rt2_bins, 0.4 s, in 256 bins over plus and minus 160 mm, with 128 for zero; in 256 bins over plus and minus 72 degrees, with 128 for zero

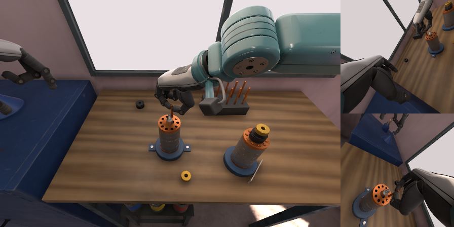R 463 1 1000, 9 4 -100, 58 81 8, 0, tips 19 36 106, 20 53 108, 7 44 63. L 419 288 1078, 0 0 -100, -87 50 0, 48, tips 15 -3 124, 15 -90 125, 6 -44 74. Base. Head 1 46. Camera 190 1 1267, 69 1 -72, 2 -100 0

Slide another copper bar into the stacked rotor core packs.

0 128 128 112 128 128 128 254 128 128 128 128 128 128 128 128 128 128 128 128 128 128 128 126 128 128 128 128 128 128 128 128 128 128 128 128 128 128
